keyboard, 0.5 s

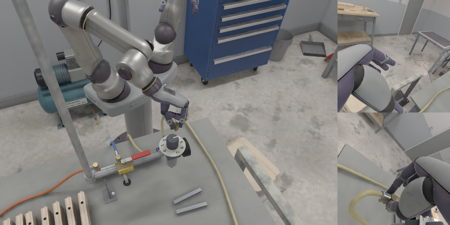R 36 700 577, 9 94 -34, 100 -8 4, 0, tips 15 39 136, 24 64 138, 5 32 80, -11 28 71. L 44 492 965, 3 66 -75, -100 -2 -6, 106, tips 17 12 136, 28 -115 137, 6 -116 138, -18 -116 134. Camera 1754, 1 74 67, 100 -2 0

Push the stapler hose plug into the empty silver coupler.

R> a91 r2 s11 k2 l1
